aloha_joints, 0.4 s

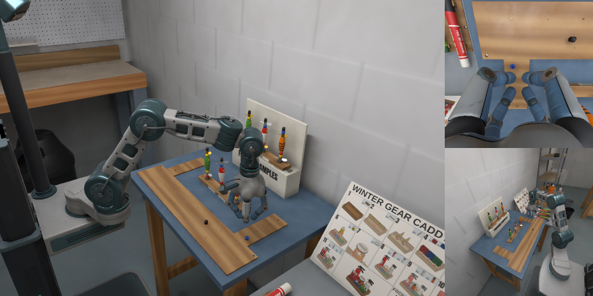R joints 74 -36 27 82 -1 71 -83, 451 -421 96, 0 1 -100, 70 72 0, 23, tips 0 -21 157, 21 0 157, 0 21 158, -21 0 158. Torso joints 550. Base. Camera -91 -1057 784, 50 72 -47, 82 -57 1
[1.287, -0.634, 0.475, 1.435, -0.010, 1.237, -1.444, 0.14, 0.000, -0.021, 0.157, 0.021, 0.000, 0.157, 0.000, 0.021, 0.158, -0.021, 0.000, 0.158, 0.550, 0.000, 0.000, 0.000]

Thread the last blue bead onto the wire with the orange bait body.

[1.305, -0.619, 0.502, 1.435, 0.000, 1.203, -1.484, 0.15, 0.000, -0.021, 0.157, 0.021, 0.000, 0.157, 0.000, 0.022, 0.157, -0.021, 0.000, 0.157, 0.550, 0.000, 0.000, 0.000]
